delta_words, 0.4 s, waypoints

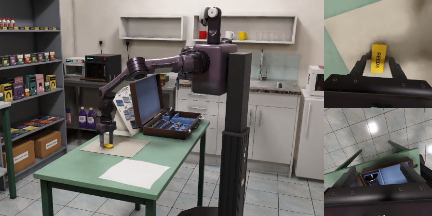R 182 438 2474, 0 100 0, 87 0 -50, 110. L -296 624 1751, 0 100 0, 62 0 78, 56. Base. Camera 650, 0 23 97, 100 -2 0

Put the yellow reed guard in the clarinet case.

R right 1 away 1 tipaway 0 L down 6 tipaway 0 close 26 B500500500
